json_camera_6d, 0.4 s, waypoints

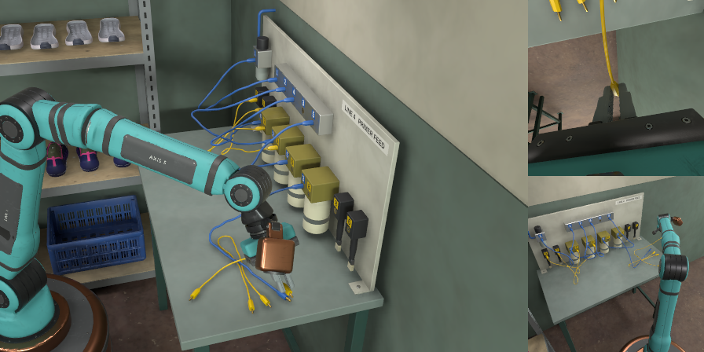R 45 232 1216, 35 92 17, 88 -38 27, 11. Camera 983, 2 -85 -53
{"arm": {"position": [0.045, 0.232, 1.216], "rotation": [-0.314, -0.061, 0.947, 0.883, -0.384, 0.268], "gripper": 0.011}}

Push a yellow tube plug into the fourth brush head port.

{"arm": {"position": [0.106, 0.212, 1.203], "rotation": [-0.635, 0.025, 0.772, 0.522, -0.723, 0.453], "gripper": 0.000}}
